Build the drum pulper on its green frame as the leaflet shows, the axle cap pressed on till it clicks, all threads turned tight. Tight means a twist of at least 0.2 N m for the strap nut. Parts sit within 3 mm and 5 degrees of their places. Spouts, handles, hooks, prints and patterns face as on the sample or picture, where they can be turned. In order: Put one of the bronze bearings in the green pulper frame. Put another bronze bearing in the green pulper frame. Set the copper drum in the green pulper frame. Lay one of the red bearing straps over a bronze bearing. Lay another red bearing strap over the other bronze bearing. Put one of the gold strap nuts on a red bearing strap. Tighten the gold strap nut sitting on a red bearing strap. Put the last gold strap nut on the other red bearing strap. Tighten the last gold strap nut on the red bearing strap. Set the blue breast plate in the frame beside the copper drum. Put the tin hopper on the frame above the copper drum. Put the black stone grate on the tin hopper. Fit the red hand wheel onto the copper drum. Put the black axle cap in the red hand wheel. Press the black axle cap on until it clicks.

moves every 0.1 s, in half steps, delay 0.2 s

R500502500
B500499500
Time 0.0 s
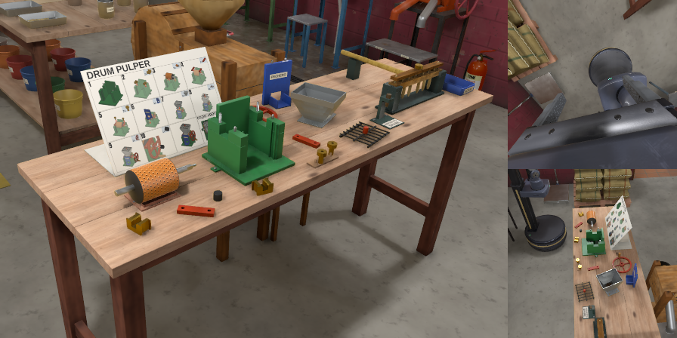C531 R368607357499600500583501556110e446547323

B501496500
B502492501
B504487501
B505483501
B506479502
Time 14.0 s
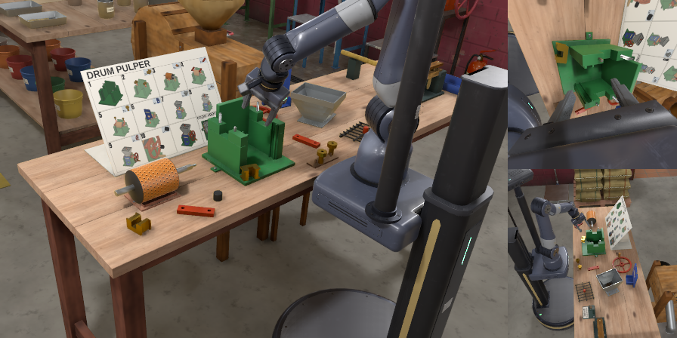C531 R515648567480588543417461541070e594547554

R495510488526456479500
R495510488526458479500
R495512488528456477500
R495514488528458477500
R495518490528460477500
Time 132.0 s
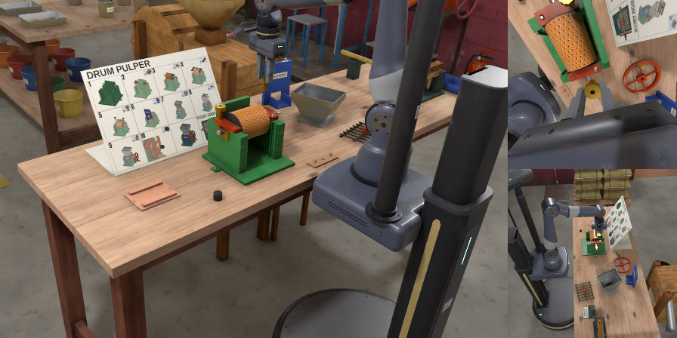C531 R519638607501600500437500578029e586549566

R502514500500500502500
R502506500
hold
hold
hold
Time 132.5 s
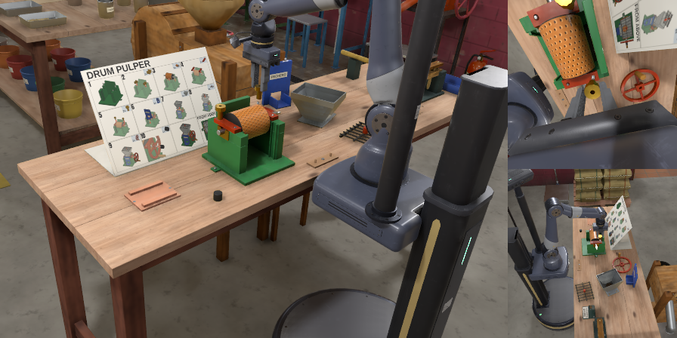C531 R516644607500600500434500575029e582550568

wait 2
R500506500
R500510500
R500514500
R500514500
R500516500
R500514500
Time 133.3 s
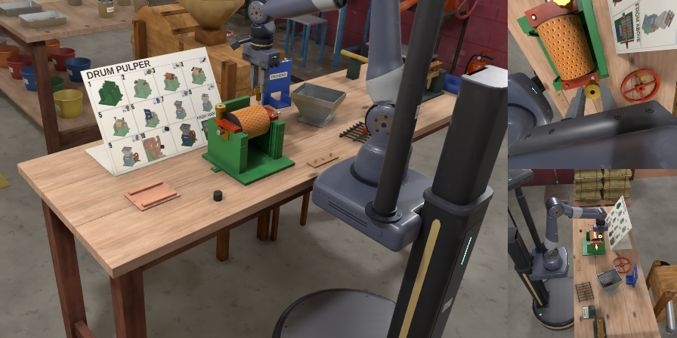C531 R516646607500600500434500575029e581550568

R502512500
R502512500
R502510502
R500506502
hold
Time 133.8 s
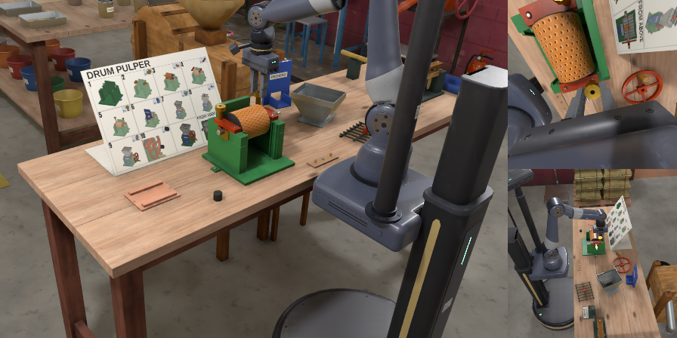C531 R516649607500600500434500575029e580550569

R500502500
hold
hold
R502500500502546500500
R502500500502592500500
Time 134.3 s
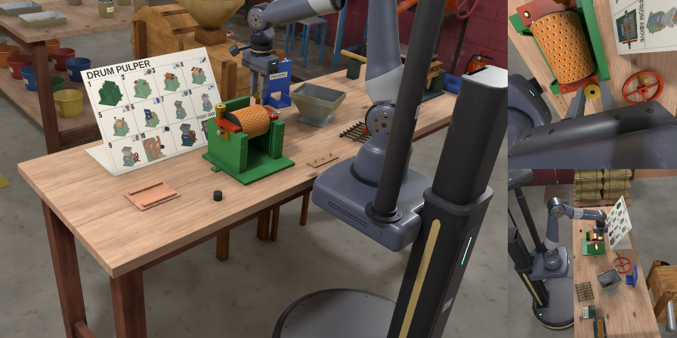C531 R516650607500600500434500575029e580551569

R502500500502610500500
R502500500502610500500
R502500500502610500500
R502500500502612500500
R502500498502610500500
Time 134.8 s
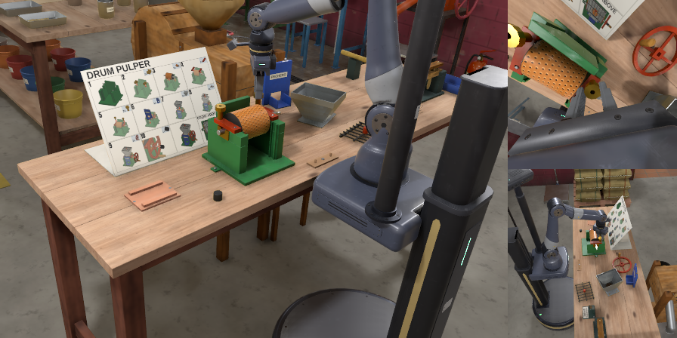C531 R516650608500600500513501599029e580551569

R502500498502610498500
R502500498502610498500
R502500498502612498500
R502500496502612498500
R500500496502610498500
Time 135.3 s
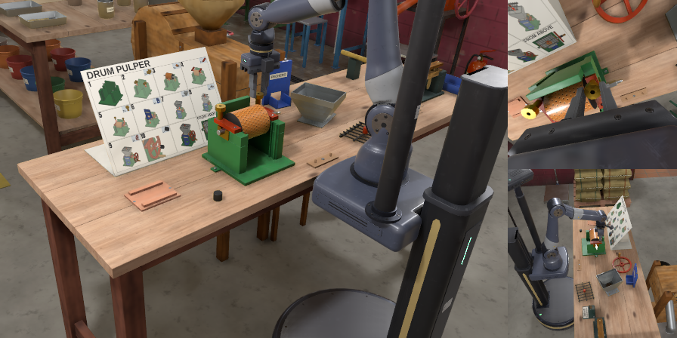C531 R516650608499600500587501550029e580551569

R500500496502610498500
R500500496500612498500
R498500496500610498500
R498500496500610500500
R498500496500612500500
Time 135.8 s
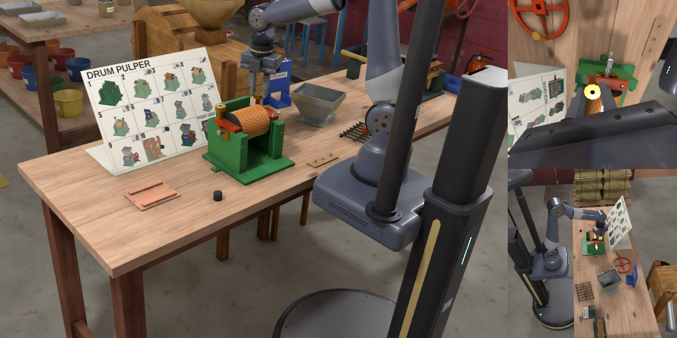C531 R517650608500600501581500441029e580550569

R496500496500610500500
R496500498500610500500
R496500498502602500500
R496500498502564502500
R496498500502524502500
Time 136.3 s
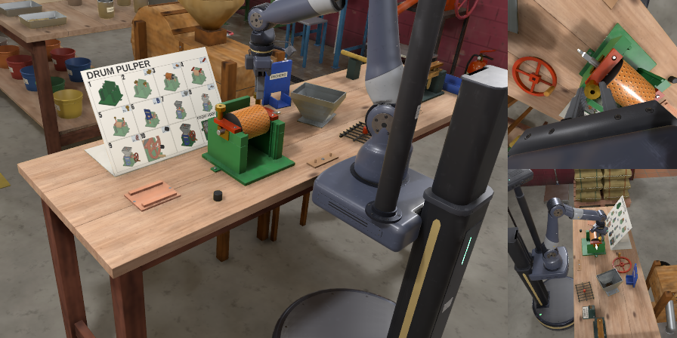C531 R517650608501600500501500400029e580551569

hold
hold
R496500500502498500510
hold
hold
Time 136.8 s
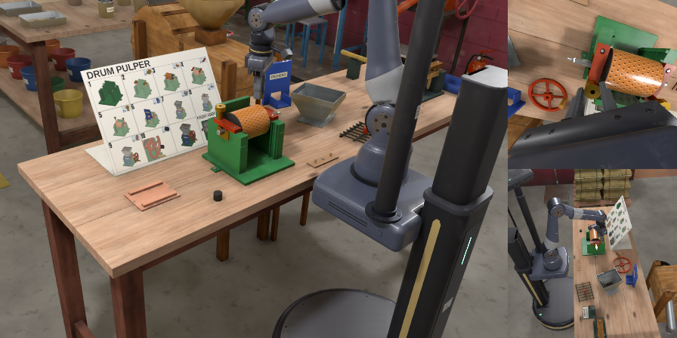C531 R517650607501600500472500404029e580551569

hold
R500502500500492500500
R502502500500454500500
R502502500498414500500
R502502500498396500500
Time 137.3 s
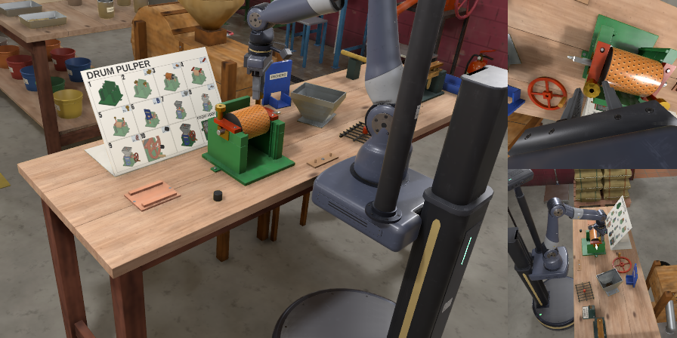C531 R516650607501600500475500403039e579551569

R500502500498390500500
R500500500500390500500
R500500500500388500500
R502502500498390500500
R502502502498388500500
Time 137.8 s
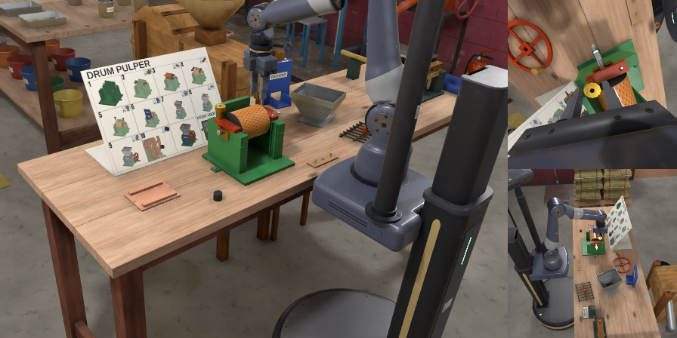C531 R516650607500600501569500428039e580551569

R502502502498388500500
R500502500498390500500
R500502500500392500500
R500502500500392500500
R502502500500388500500
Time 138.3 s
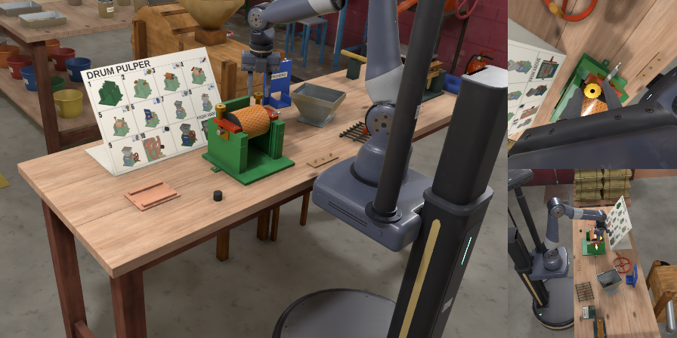C531 R516650608500600500599500513039e580551569

R502502500498388498500
R502502500498392498500
R500502500500390500500
R500502500500392500500
R500500500498390500500
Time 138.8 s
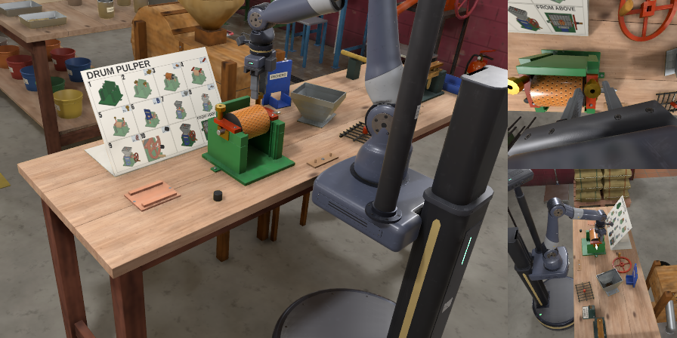C531 R516650607501600500540500592039e580551569

R502502502498390500500
R502502502500392500500
R500502500500392500500
R500502500498390500500
R502502500498390500500
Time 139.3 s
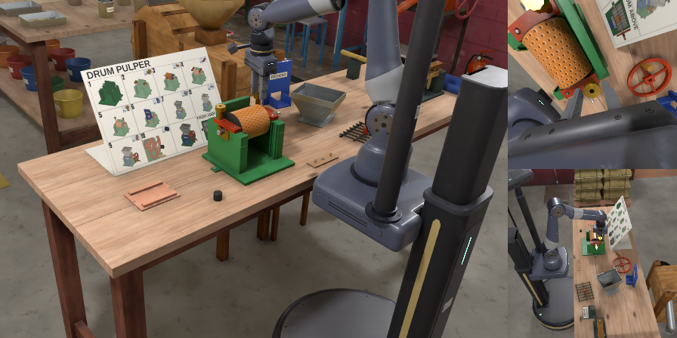C531 R516650608500600500434500575039e580551569

R502502500500388500500
R500500500500392500500
R500500500500388500500
R502502500498388500500
R502502500498398500500
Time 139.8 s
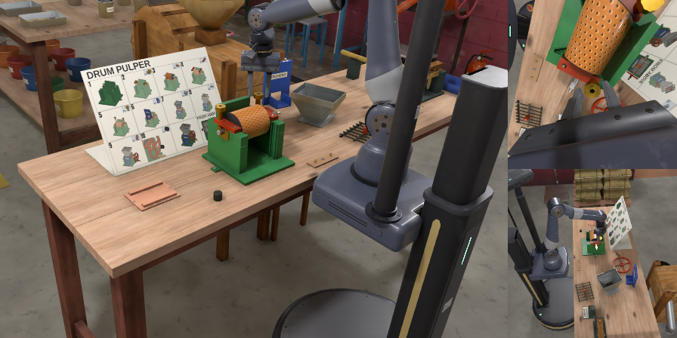C531 R516650608500600500400500493039e580551569

R500502500500438500500
R500502500500478500500
R500502500500496500500
R502502500500500500461
R502502500
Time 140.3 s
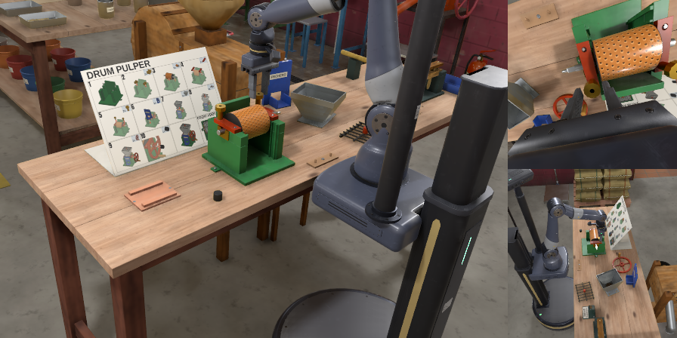C531 R516650608500600500428500430039e580551569

hold
hold
R500502502500508500500
R500502502500546500500
R500502502502586500500
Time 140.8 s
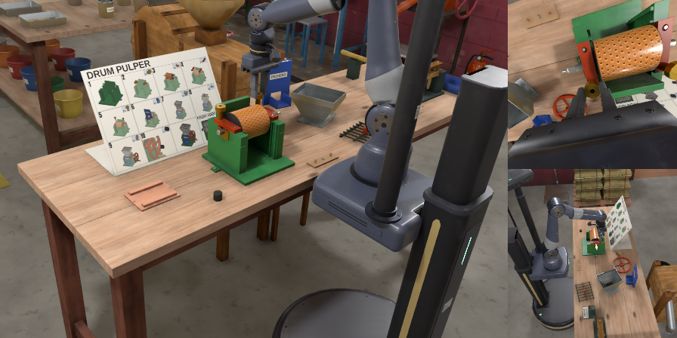C531 R516650607500600500428500430027e580551569

R500502502502606500500
R500502502502610500500
R500502502502612500500
R500502502502612500500
R500502502504612500500
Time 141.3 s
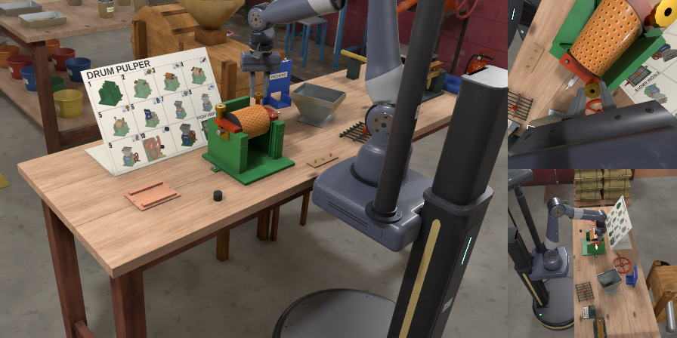C531 R516650607500600499400500496027e580551569

R500502502504614500500
R500502502502612500500
R500502502502610500500
R500502502502610498500
R500502502502612498500
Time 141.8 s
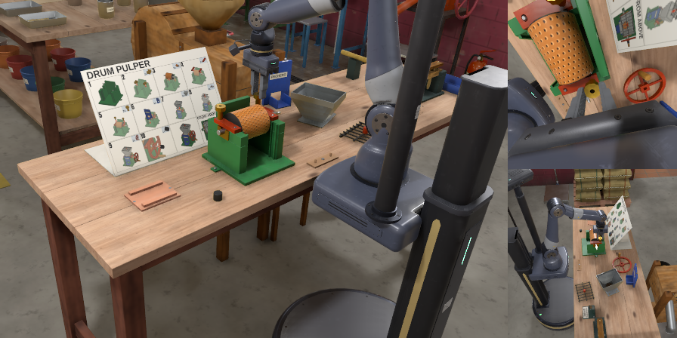C531 R516650607500600499446500584027e580551569

R500502502502610500500
R500502502502608500500
R500502502502608500500
R500502502502610498500
R500502502502612498500
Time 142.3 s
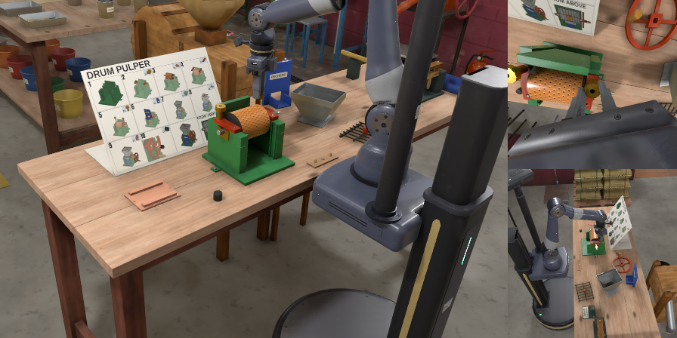C531 R516650608500600499544501590027e580551569

R500502500502612498500
R500502500504608498500
R500502502504608498500
R500502502502608498500
R500502502502608498500
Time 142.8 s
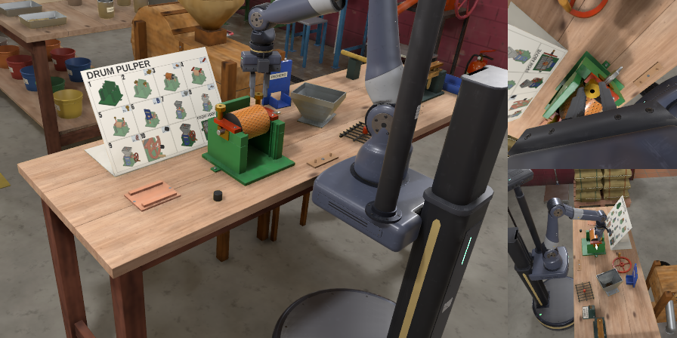C531 R516650608499600499600501508027e580551569

R500502500502612498500
R500502500502610498500
R500502500502608498500
R500502500502612498500
R500502500502610498500
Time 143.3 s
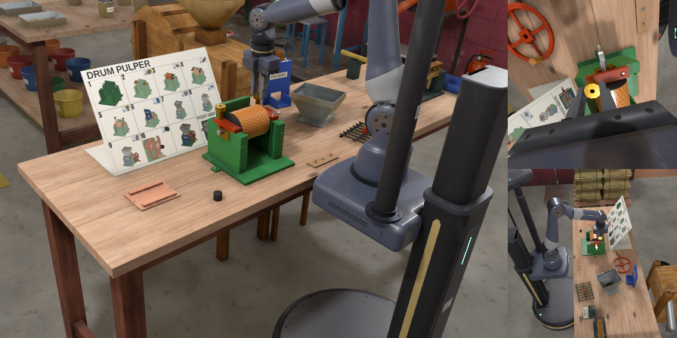C531 R516650608499600500559500419027e580550569

R500502502500602498500
R500502502500564498500
R500502500500524498500
hold
hold
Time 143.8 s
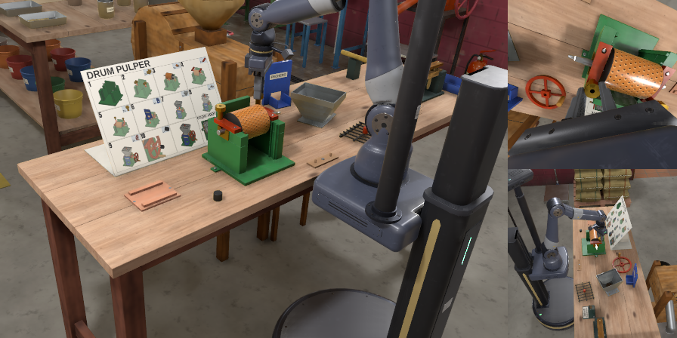C531 R516650608500600500474500403027e580550569

R500502500500500498512
hold
hold
hold
R502502500500490500500
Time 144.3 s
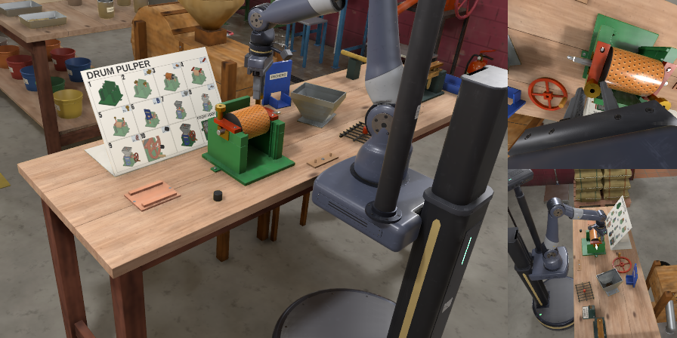C531 R516650608500600500472500404036e580551569

R502502500500452500500
R502500500500414500500
R500500500498396500500
R500502500498392500500
R500502502500390500500
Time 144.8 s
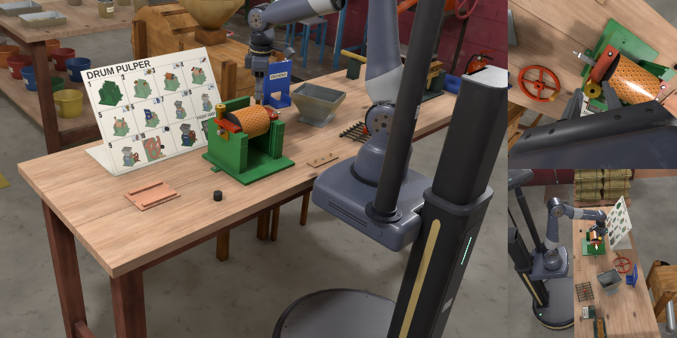C531 R516650608500600500506500400039e580551569

R502502500500388500500
R502502500498390500500
R500502500498392500500
R500502500500392500500
R500502500500388500500
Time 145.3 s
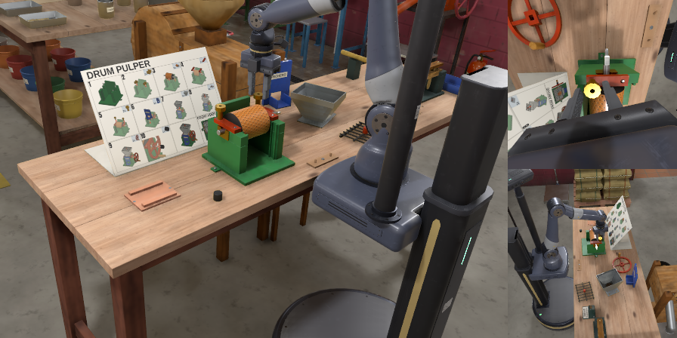C531 R516650608500600500589500454039e580551569

R502502500500392498500
R502502500500390498500
R500502500498390500500
R500502500498390500500
R502502500498390500500
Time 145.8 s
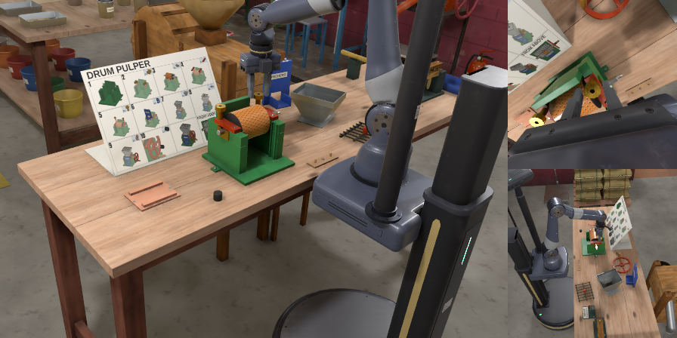C531 R516650608500600501580499560039e580551569

R502502500500392500500
R500502502500388500500
R500500500500390500500
R502502500498392500500
R502502500498392498500
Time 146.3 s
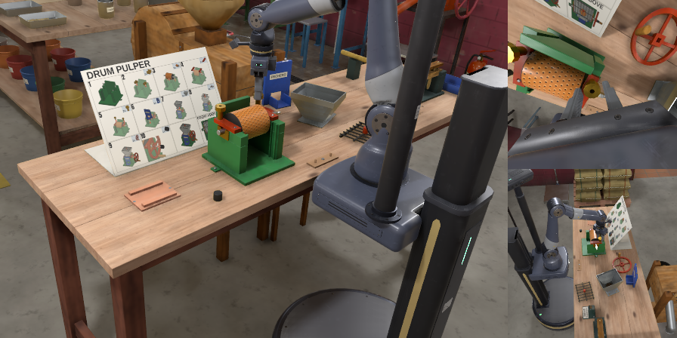C531 R516650608500600500499500600039e580551569

R500502500500390498500
R500502500500390500500
R500502500498390500500
R500502500498390500500
R500502500500390500500
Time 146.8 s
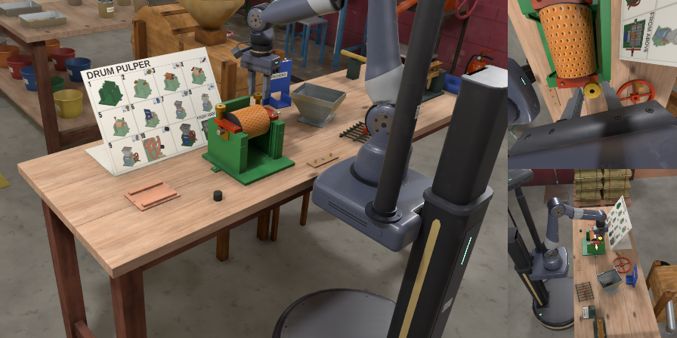C531 R516650608501600500415500552039e580551569

R502500500500390502500
R502500500498388500500
R502502502498396500500
R500504500500438500500
R500502500500478500500
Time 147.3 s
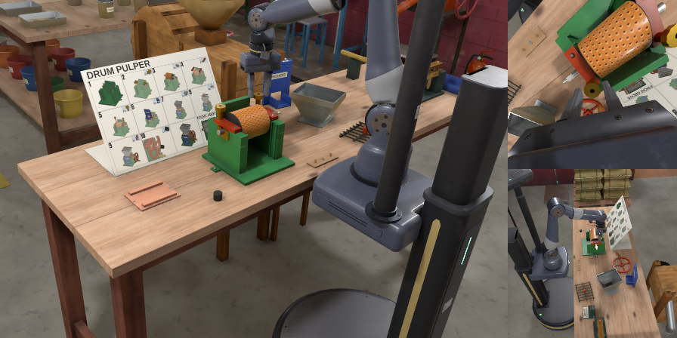C531 R516650608500600500417500445039e580551569

R500500500500496500500
R502502500500500500461
R502502500
hold
hold
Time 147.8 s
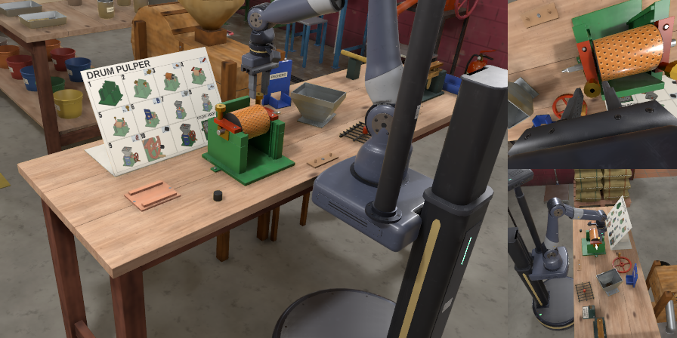C531 R516650608500600500428500430034e580551569

R500502500500508500500
R500502500500546500500
R500502500500586500500
R500502502502606500500
R500502502502610500500
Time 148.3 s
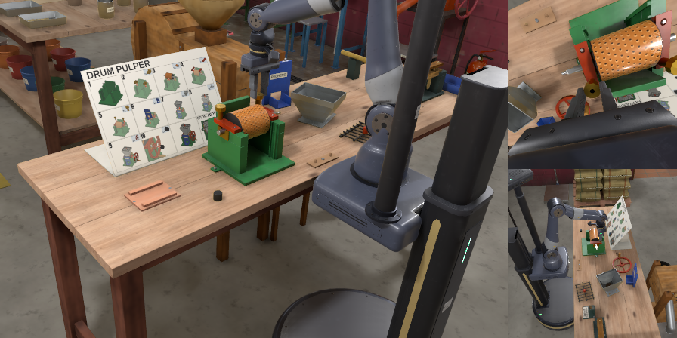C531 R516650608500600500414500449029e580551569

R500502502502612500500
R500502502502610500500
R500502502504610500500
R500502502504610500500
R500502502502610500500
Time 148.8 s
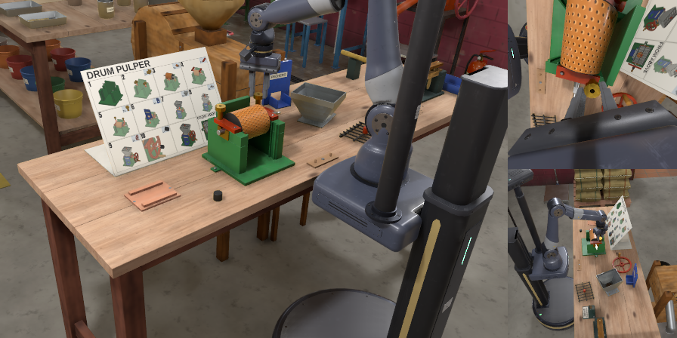C531 R516650608500600499412500547029e580551570

R500502502502610500500
R500502502502612500500
R500502502502610500500
R500502502502610498500
R500502502502610498500
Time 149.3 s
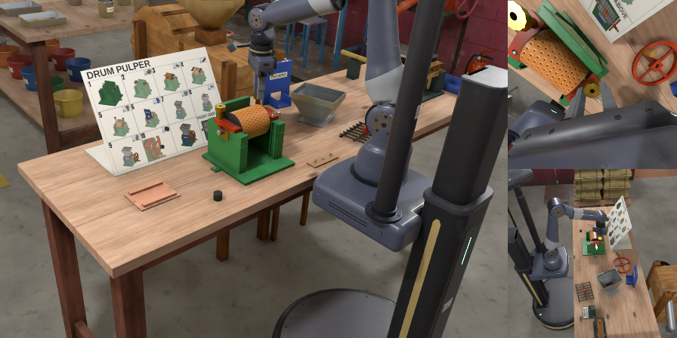C531 R516650608500600499484501599029e580551570

R500502502504610498500
R500502502504610500500
R500502502504612498500
R500502502504610498500
R500502502504610498500
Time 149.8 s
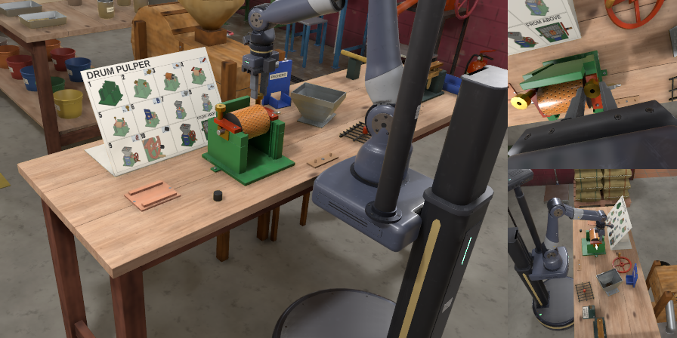C531 R516650607500600499582501557029e580551570

R500502502504610498500
R500502502504612498500
R500502502502610496500
R500502502502608496500
R500502502502612496500
